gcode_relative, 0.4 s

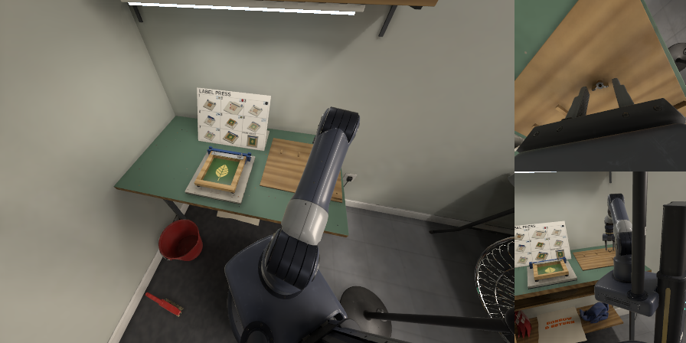R 453 -483 35, 1 0 -100, -89 -45 -1, 46. Base. Camera 9 119 729, 56 -27 -79, -44 -90 0

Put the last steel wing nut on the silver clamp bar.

G91 G1 X-0.2 Y0.1 Z-7.8 A-0.2 B0.3 C-0.2 S45.6
